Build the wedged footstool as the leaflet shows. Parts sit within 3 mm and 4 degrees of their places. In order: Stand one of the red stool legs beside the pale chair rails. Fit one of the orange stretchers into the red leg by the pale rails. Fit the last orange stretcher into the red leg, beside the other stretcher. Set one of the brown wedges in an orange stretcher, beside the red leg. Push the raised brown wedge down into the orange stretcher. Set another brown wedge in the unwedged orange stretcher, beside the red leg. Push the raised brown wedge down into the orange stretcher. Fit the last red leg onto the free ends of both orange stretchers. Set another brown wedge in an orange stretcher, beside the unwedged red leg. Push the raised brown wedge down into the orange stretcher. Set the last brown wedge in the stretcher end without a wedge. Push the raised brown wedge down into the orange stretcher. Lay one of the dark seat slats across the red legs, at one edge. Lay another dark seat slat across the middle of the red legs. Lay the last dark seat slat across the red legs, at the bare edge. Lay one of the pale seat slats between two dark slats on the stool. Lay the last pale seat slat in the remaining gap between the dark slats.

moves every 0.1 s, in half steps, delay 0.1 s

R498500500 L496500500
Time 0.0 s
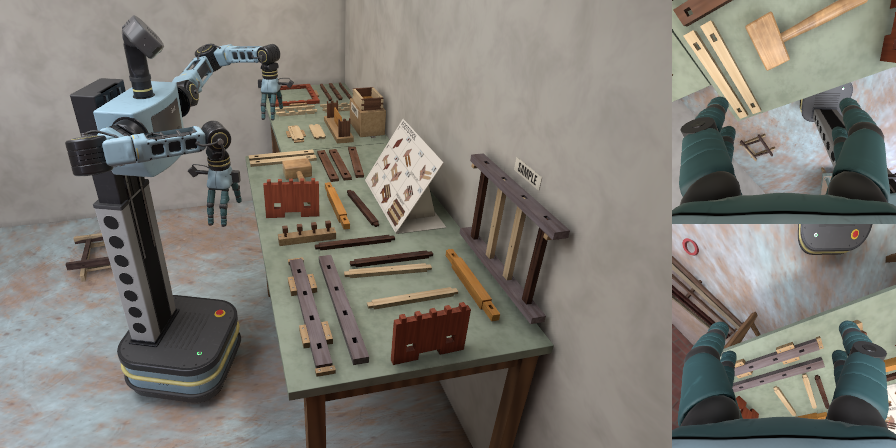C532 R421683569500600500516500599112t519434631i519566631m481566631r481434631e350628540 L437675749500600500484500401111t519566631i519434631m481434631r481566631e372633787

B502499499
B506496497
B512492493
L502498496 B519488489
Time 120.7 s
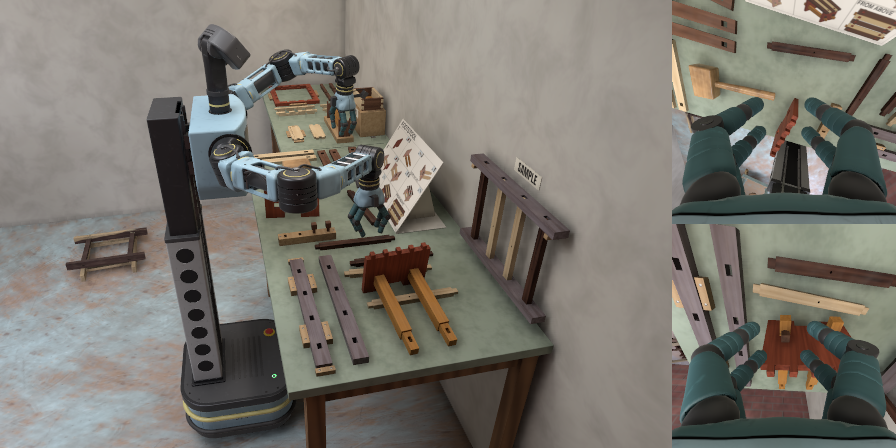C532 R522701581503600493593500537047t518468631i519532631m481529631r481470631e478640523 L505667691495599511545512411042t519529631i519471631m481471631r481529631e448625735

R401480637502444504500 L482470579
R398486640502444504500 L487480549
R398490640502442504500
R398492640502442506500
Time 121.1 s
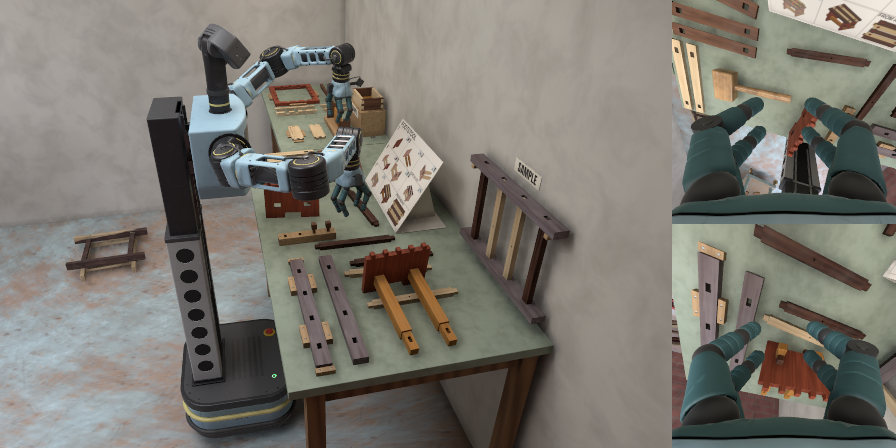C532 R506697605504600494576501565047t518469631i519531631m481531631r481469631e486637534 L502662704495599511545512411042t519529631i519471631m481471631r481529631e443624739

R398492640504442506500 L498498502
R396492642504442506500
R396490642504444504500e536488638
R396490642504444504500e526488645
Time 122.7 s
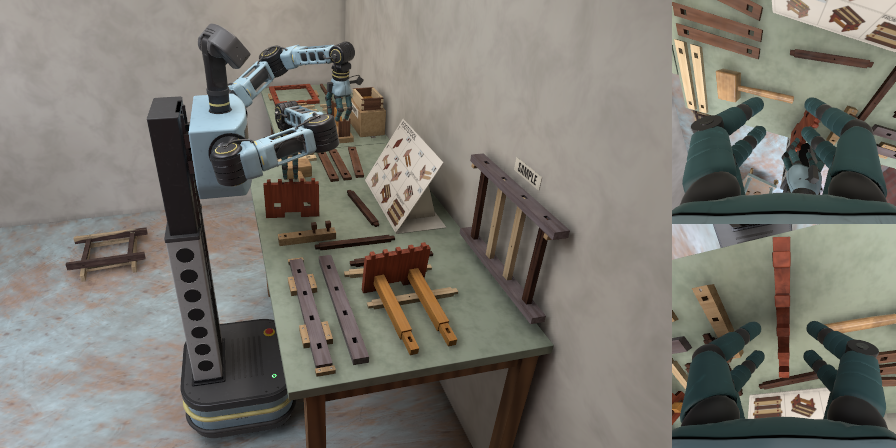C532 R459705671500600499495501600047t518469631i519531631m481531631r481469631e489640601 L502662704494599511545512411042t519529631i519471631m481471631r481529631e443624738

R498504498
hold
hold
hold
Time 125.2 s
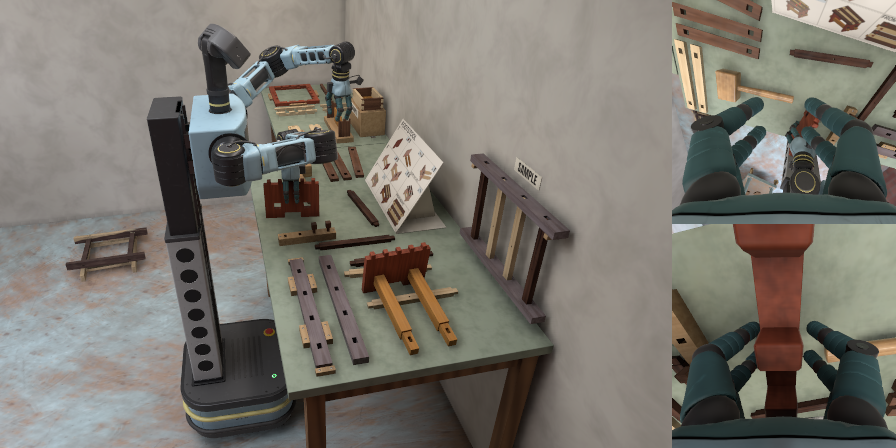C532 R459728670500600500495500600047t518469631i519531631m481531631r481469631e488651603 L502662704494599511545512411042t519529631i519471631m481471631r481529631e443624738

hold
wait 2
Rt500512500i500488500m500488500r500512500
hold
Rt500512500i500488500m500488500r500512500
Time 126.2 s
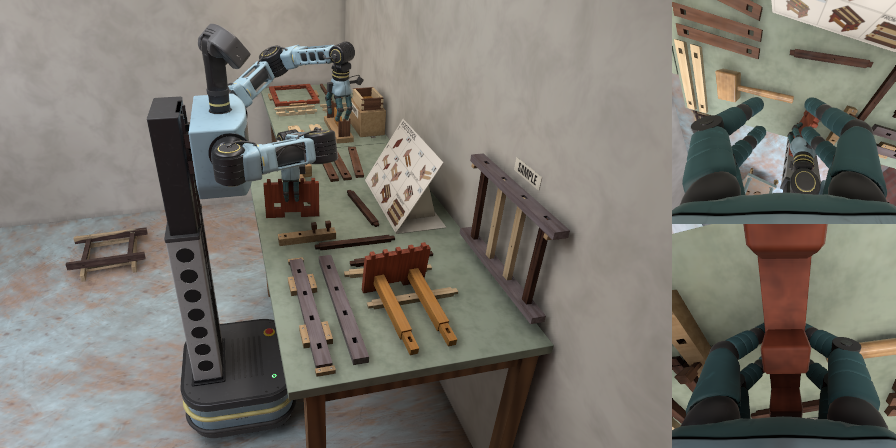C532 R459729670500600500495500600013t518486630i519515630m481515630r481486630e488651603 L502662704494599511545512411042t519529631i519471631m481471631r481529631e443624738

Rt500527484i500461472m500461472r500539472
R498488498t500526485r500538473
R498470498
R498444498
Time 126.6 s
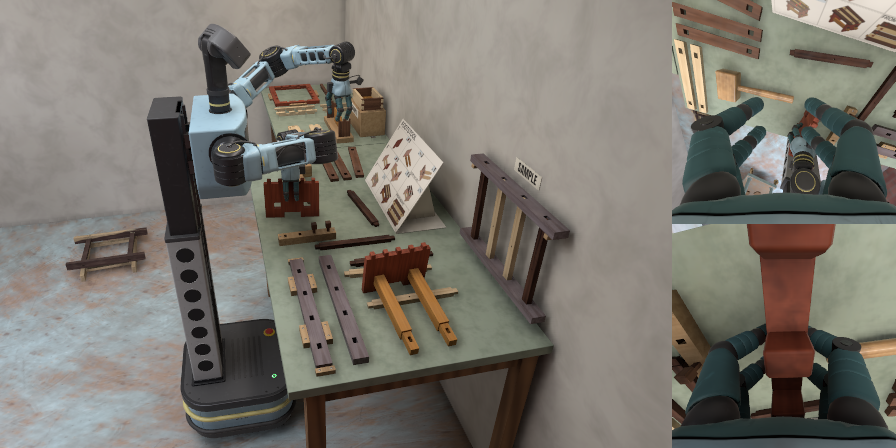C532 R459727670500600500495500600011t518487629i519514630m481514630r481487630e488650603 L502662704494599511545512411042t519529631i519471631m481471631r481529631e443624738

R498416498
R500394498
R498384498
R498394498
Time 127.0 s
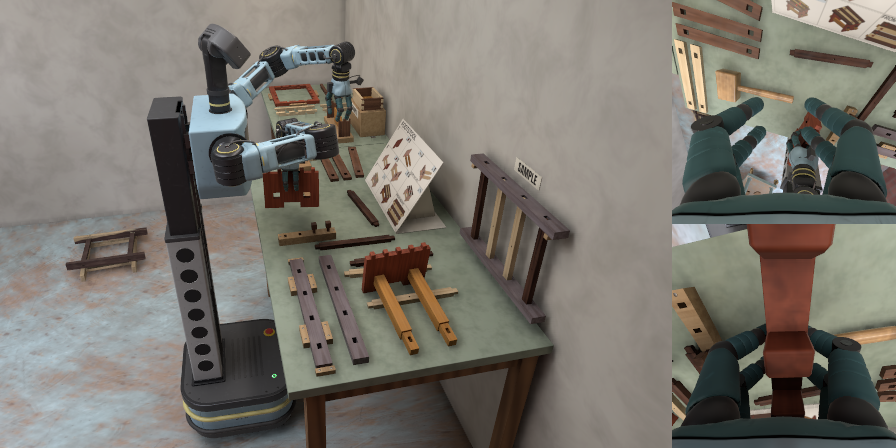C532 R459714670500600500495500600011t518487629i519514630m481514630r481487630e489644601 L502662704494599511545512411042t519529631i519471631m481471631r481529631e443624738

R498412498
R498438498
hold
hold
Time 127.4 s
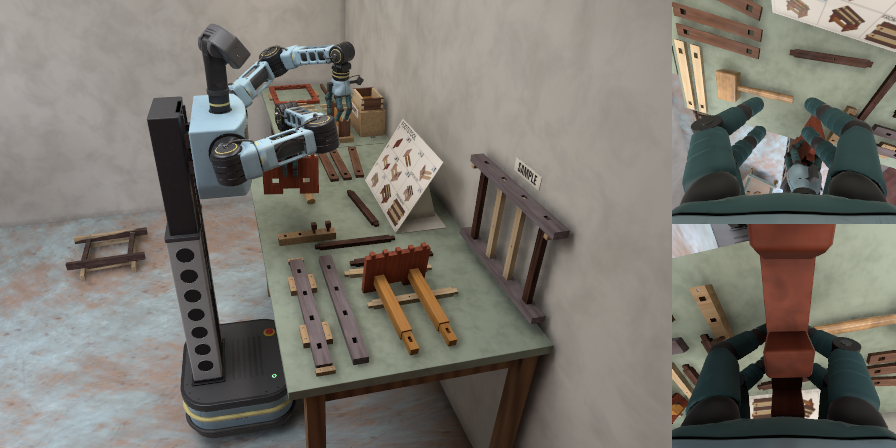C532 R459702670500600500495500600011t518487629i519514630m481514630r481487630e489639600 L502662704494599511545512411042t519529631i519471631m481471631r481529631e443624738

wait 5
R498498496
hold
hold
hold
B500496498
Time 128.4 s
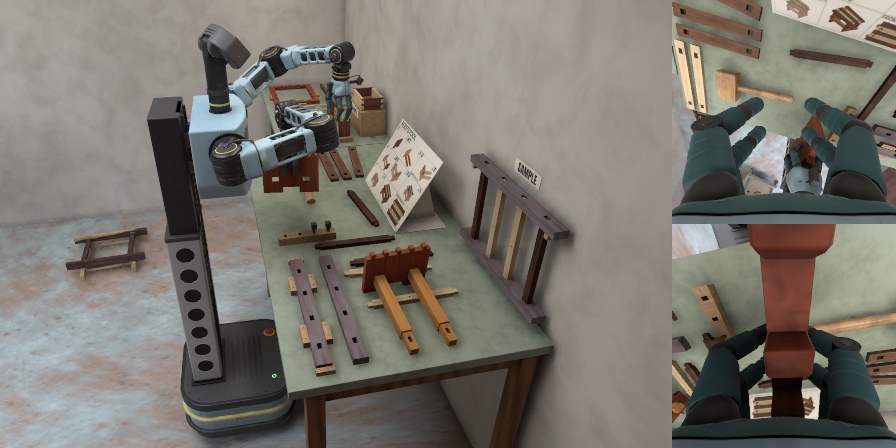C532 R459702670500600500495500600011t518487629i519514630m481514630r481487630e489639600 L502662704494599511545512411042t519529631i519471631m481471631r481529631e443624738

B502483491
B503467482
R503496486 B504455476
B504453475
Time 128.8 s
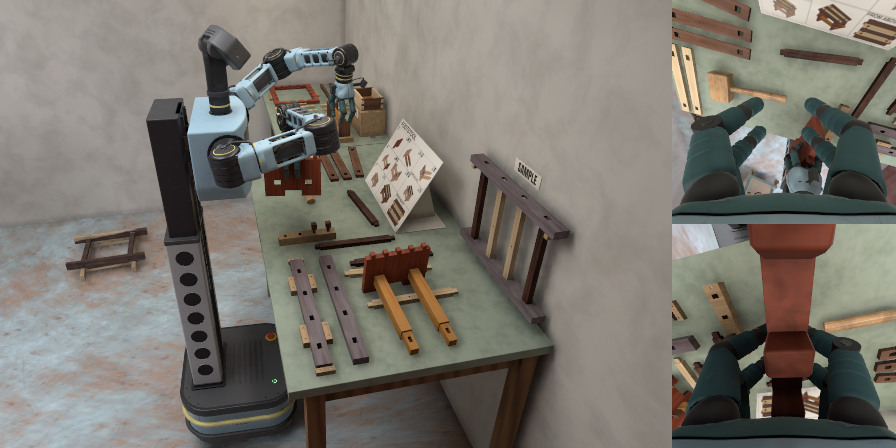C532 R464702657500600500499500600011t518487629i519514630m481514630r481487630e491639584 L508662689495599511541512410042t519529631i519471631m481471631r481529631e451624725

Rt500525486m500461471 B503460479
B502476487
B503490494
B510490495
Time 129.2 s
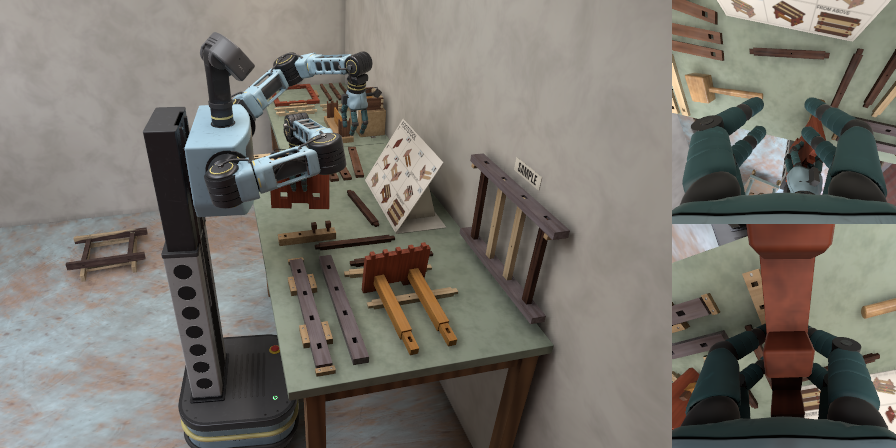C532 R469702641500600501504499600011t518487629i519514630m481514630r481487630e492639570 L515661670496599512537513408042t519529631i519471631m481471631r481529631e458624712

B521480490
B531467484
B536460481
B538457480
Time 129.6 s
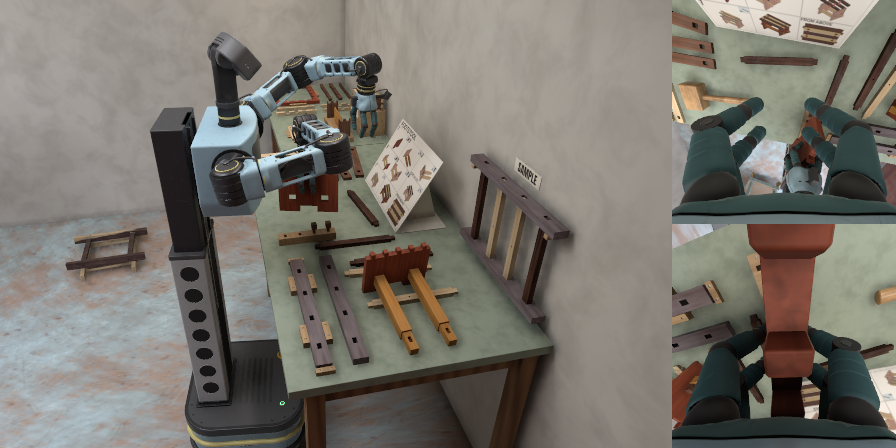C532 R483702629500600500507500600011t518487629i519514630m481514630r481487630e503639555 L530662657496599512533512407042t519529631i519471631m481471631r481529631e476624698

B535460482
B528468485
B518480491
hold
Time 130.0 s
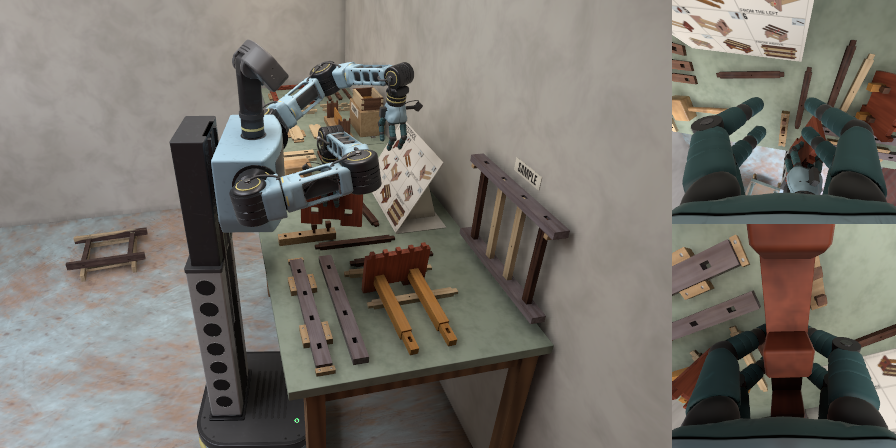C532 R498702612500600501512499599011t518487629i519514630m481514630r481487630e514639539 L546662638496599512529513405042t519529631i519471631m481471631r481529631e492624684

hold
hold
hold
hold
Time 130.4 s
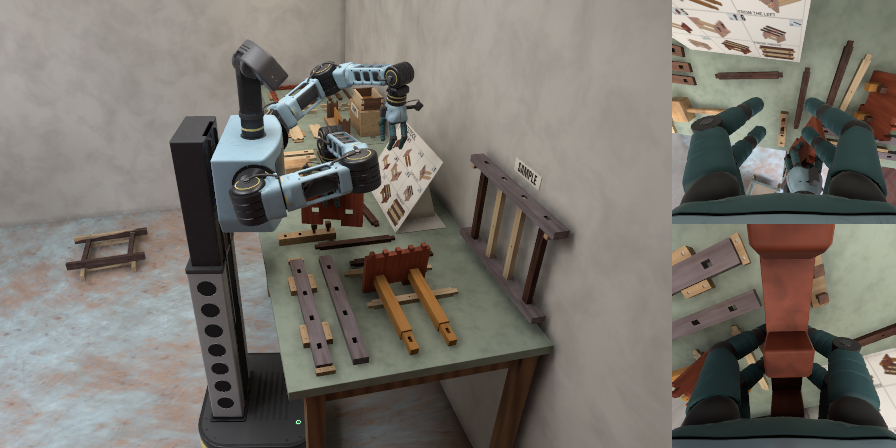C532 R497702614500600500512500599011t518487629i519514630m481514630r481487630e514639539 L544662640497599512529512405042t519529631i519471631m481471631r481529631e492624684

hold
hold
hold
hold
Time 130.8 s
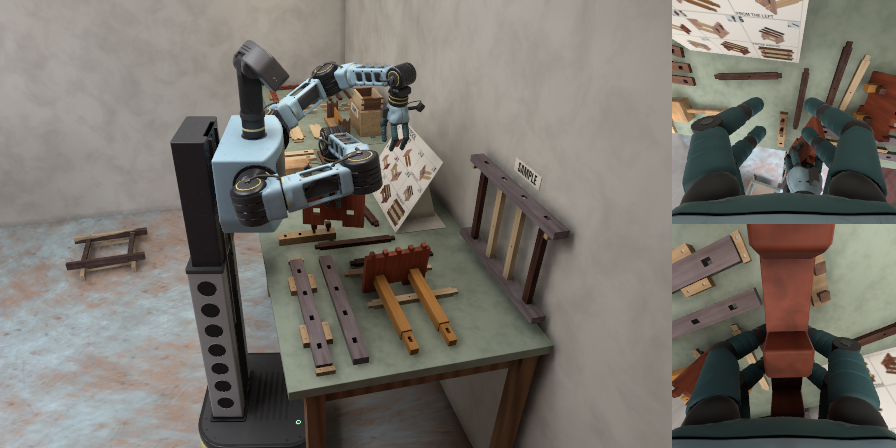C532 R497702613500600500512500599011t518487629i519514630m481514630r481487630e514639539 L545662639496599512529512405042t519529631i519471631m481471631r481529631e492624683

hold
Rt500524487i500461471
hold
hold
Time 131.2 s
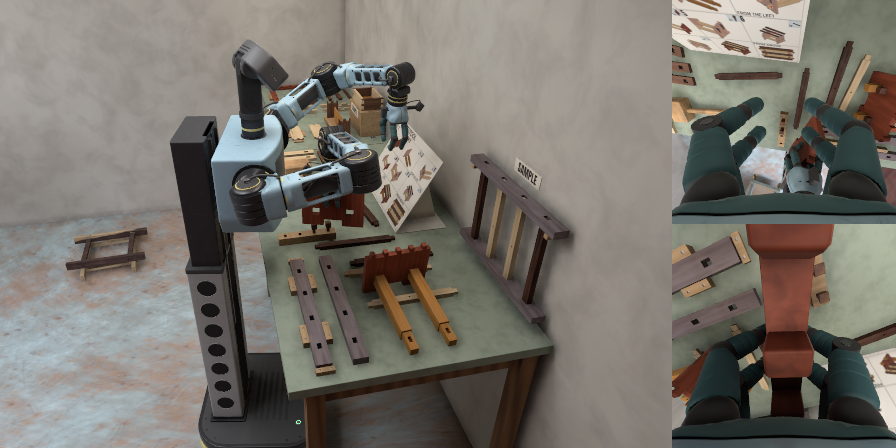C532 R497702613500600500512500599011t518487629i519514630m481514630r481487630e514639539 L545662639496599512529512405042t519529631i519471631m481471631r481529631e492624683

hold
R505484484500508500500 Lt500503500i500497500m500497500r500503500
R516470465498518500500
R532450436498534500500
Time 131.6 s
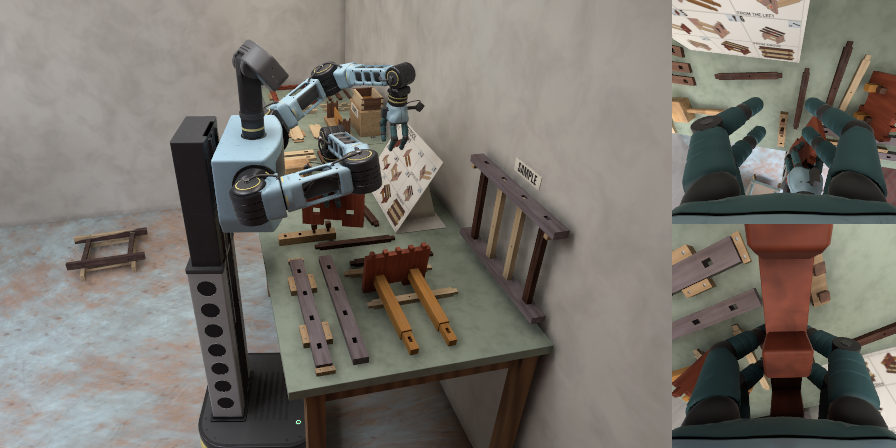C532 R498701612500600500515500599011t518487629i519514630m481514630r481487630e515638537 L545662640496599512529512405045t519531631i519470631m481469631r481530631e492624683

R544434413498546502500
R553420394496556502500
R558414382496562502500 L498500494500498500500
R563414375494566502500 L496506478498492500500
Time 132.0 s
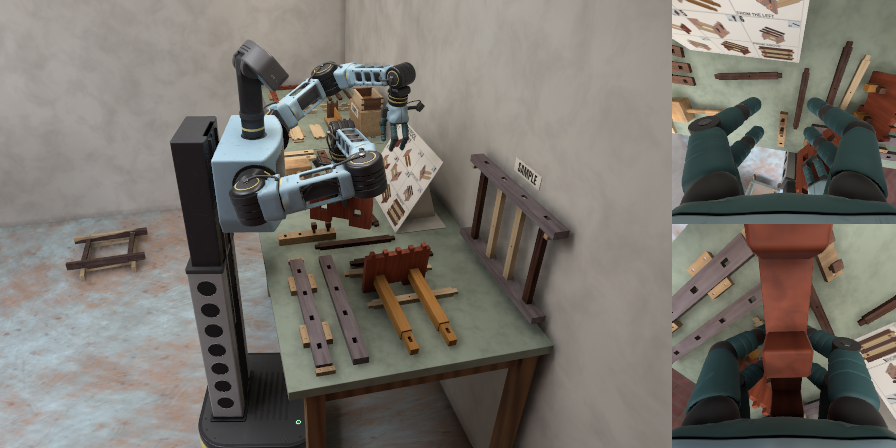C532 R507689595498600499544502590011t518487629i519514630m481514630r481487630e516633522 L545662639496599512530512405047t519532631i519469631m481468631r481531631e492624683

R565420369494568502500 L495516454498482500500
R569428365494572504500 L492530418496468500500
R570438361494574504500e467480378 L492542388494456498500
R572452357494576504500e460488381 L491552366490446499500
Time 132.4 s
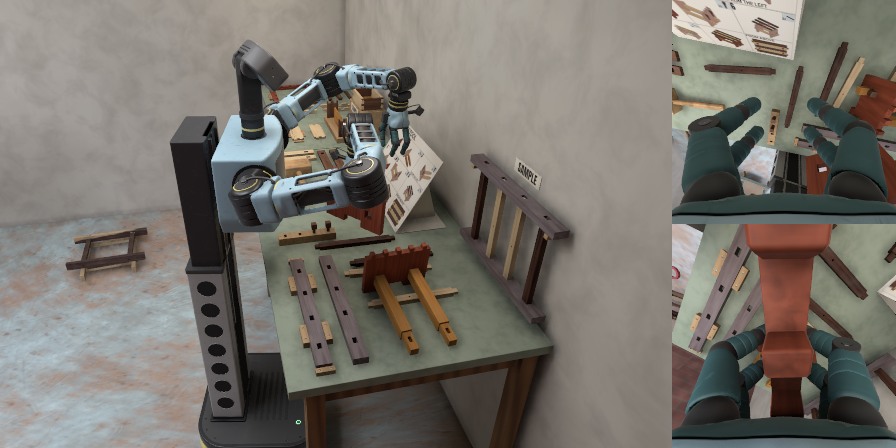C532 R518678575496600498574505567011t518487629i519514630m481514630r481487630e513630502 L545667627495599509545510411047t519532631i519468631m481468631r481531631e496624679

R574466352494578506500e454496385 L490556352488440499500
R574480352496578506500e450506391 L487560347488436499500
R574488350496580506500 L487562345488434499500
R576494350496580506500 L487562345488434499500
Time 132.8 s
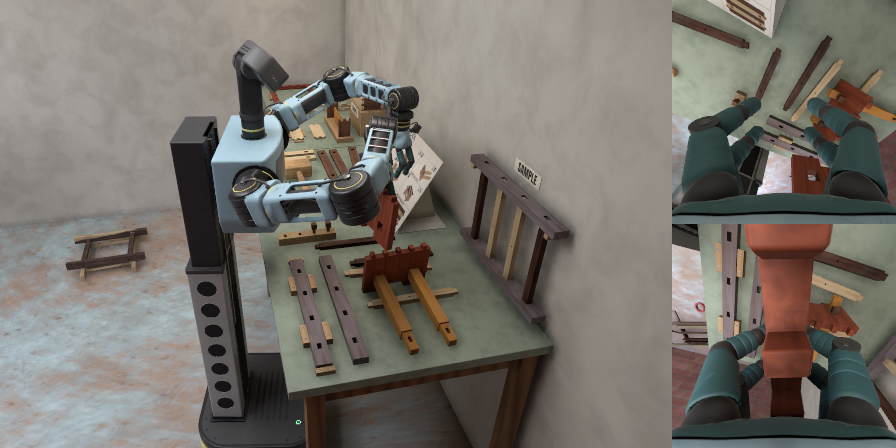C532 R528675555492600499593508536011t518487629i519514630m481514630r481487630e506630485 L544675607494600502569506428047t519532631i519468631m481468631r481531631e504625669

R576496350496580506500 L487562345486434499500
R576498350496580506500 L487562343486434499500e539510403
R576498350498580504500 L487562345486434499500
R574506352498578504500 L487564345486434499500
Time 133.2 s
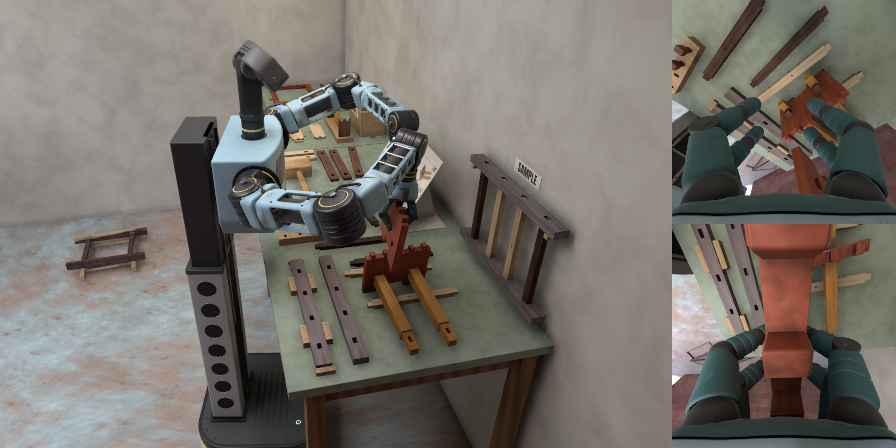C532 R540675533488599502599512495011t518487629i519514630m481514630r481487630e498633473 L542685582495600494589502455047t519532631i519468631m481468631r481531631e511626654

R574516352500578504500e467516462 L485564345486434499500
R570536357500576506500e474520470 L485562345486434499500
R569556363500574506500e480522477 L487562345486434499500
R563576371500568504500 L487562347488434497500
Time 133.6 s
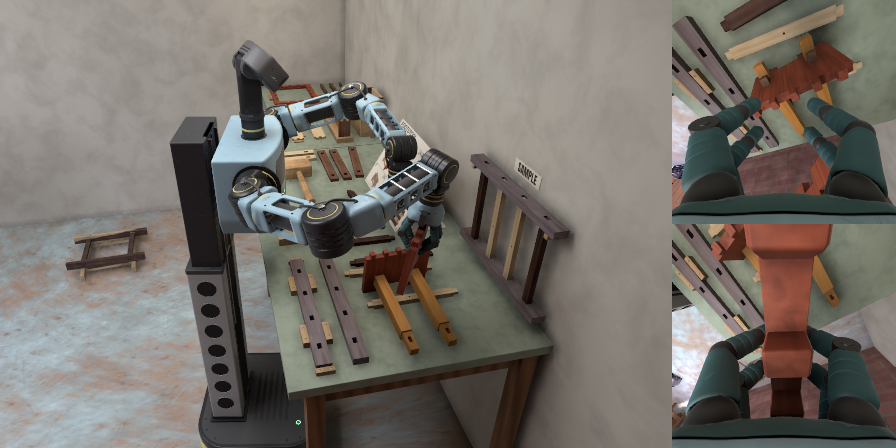C532 R552680511487599508588516456011t518487629i519514630m481514630r481487630e493636468 L541694558498599487599501489047t519532631i519468631m481468631r481531631e514629636

R560590380500564502500 L488564351488436497500
R556604388500560502500 L489572366488444497500
R553612394500558502500 L490580386490454497500
R549618400500554502500 L494588420492468497500
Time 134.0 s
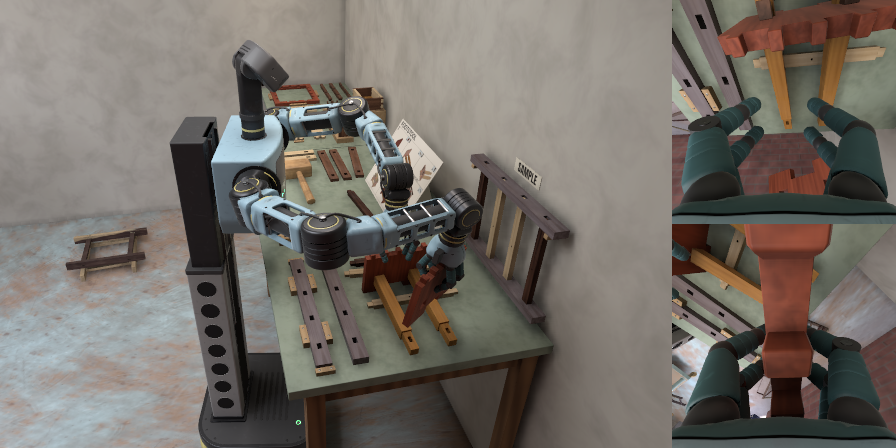C532 R561695493488598514569519430011t518487629i519514630m481514630r481487630e493642466 L539705536503598482598500520047t519532631i519468631m481468631r481531631e513636617

R547622404500552500500 L497594450494480498500
R544618411500550500500 L498596474
R540608417500546500500 L499596486
R531588432500538500500 L500586494498498498500
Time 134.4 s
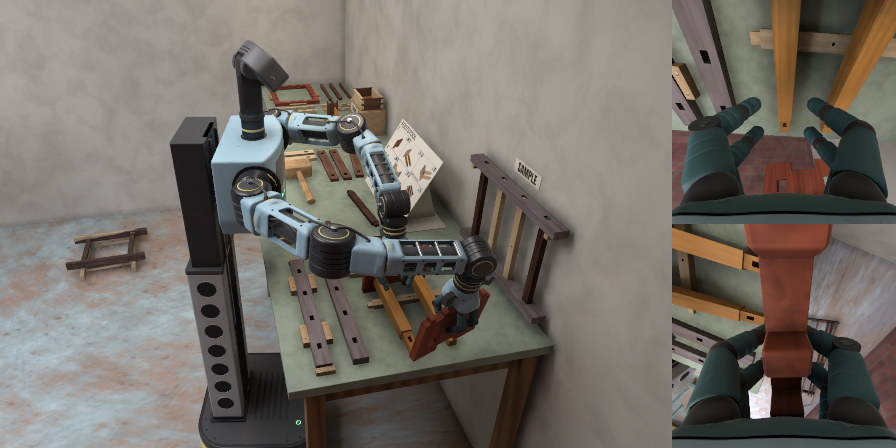C532 R570716477491598519545521413011t518487629i519514630m481514630r481487630e497649470 L539722529505598481596501528047t519532631i519468631m481468631r481531631e511645609

R522566448500528500500 L500572496
R512540469 L498546498
R505518486498508498500
hold
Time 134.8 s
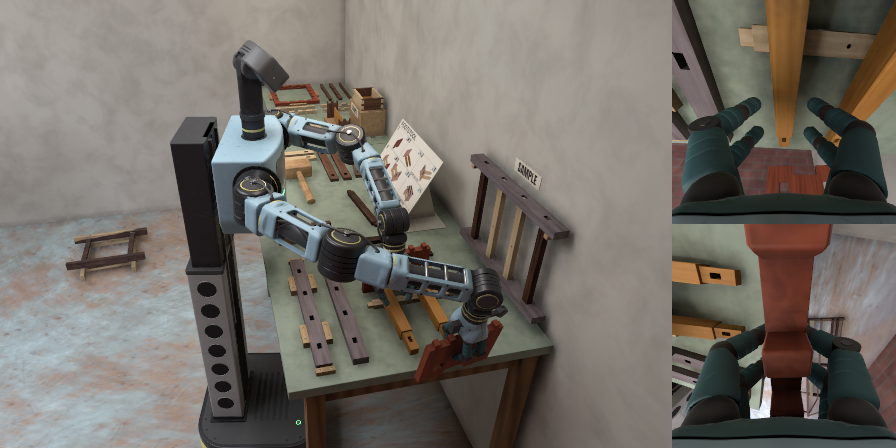C532 R572723472492598520537521409011t518487629i519514630m481514630r481487630e501654474 L540730528505598480596501528047t519532631i519468631m481468631r481531631e510650607

hold
Rt500523488m500461470
hold
hold
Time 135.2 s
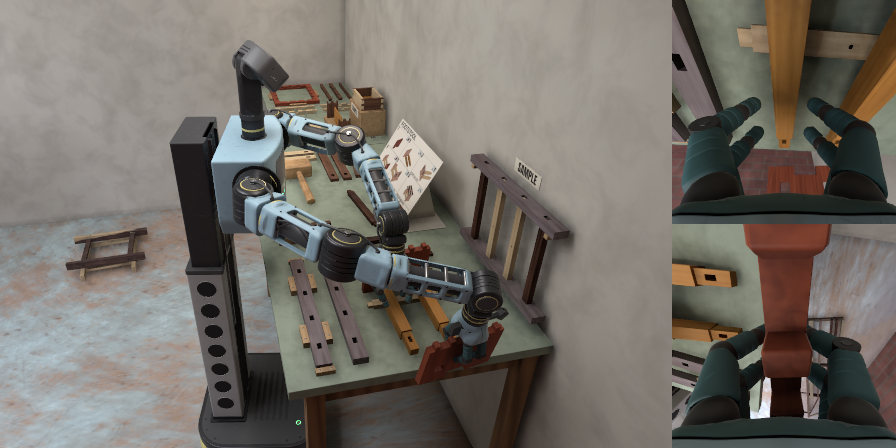C532 R572723471493598519537520409011t518487629i519514630m481514630r481487630e501654474 L540730528505598480596500528047t519532631i519468631m481468631r481531631e510651607

hold
L496498504
R494492506 L496498506
R495492508 L497498508
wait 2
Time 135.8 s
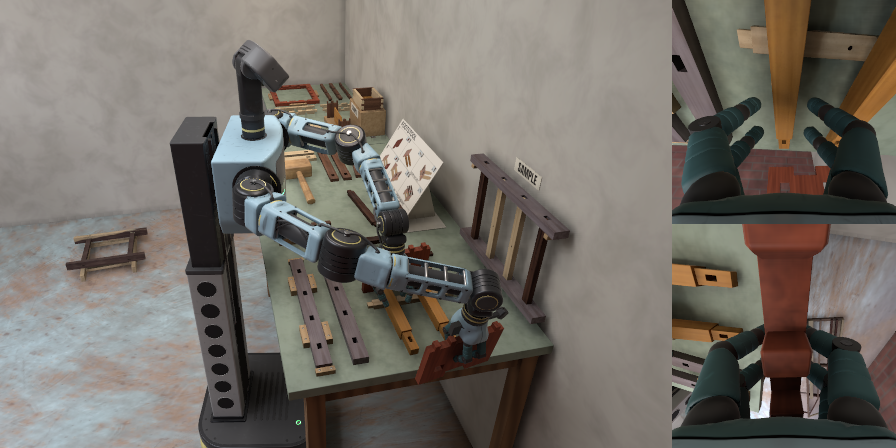C532 R572723472493598519537520409011t518487629i519514630m481514630r481487630e501654474 L540730529506598480596500529047t519532631i519468631m481468631r481531631e510650608

hold
R496494502
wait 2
L498518500500500498500
L500540496e491546483
L501556492e483564483
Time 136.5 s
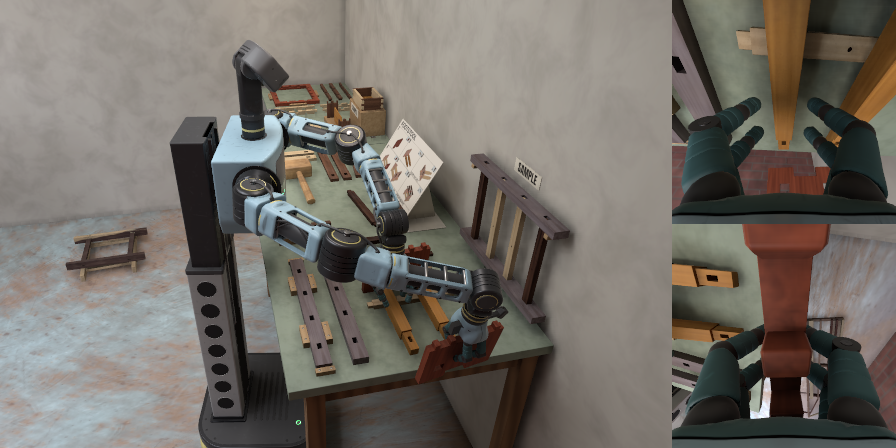C532 R572723472493598519537520409011t518487629i519514630m481514630r481487630e501654474 L540732529506598480596500528047t519532631i519468631m481468631r481531631e510652607

L501558492e481570479
R496494502 L500542496e485552481
L498526500
hold
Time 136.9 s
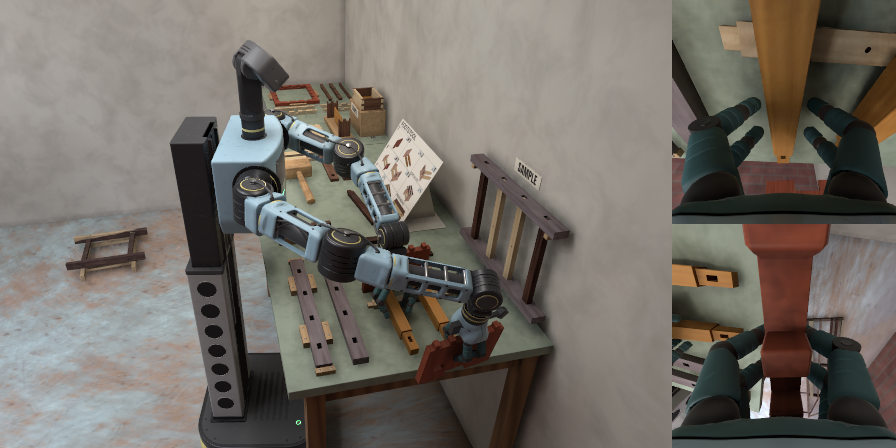C532 R572723472493598519537520409011t518487629i519514630m481514630r481487630e501654474 L540740527506598481596500528047t519532631i519468631m481468631r481531631e508661605

hold
hold
hold
Lt500488500i500511500m500512500r500489500
hold
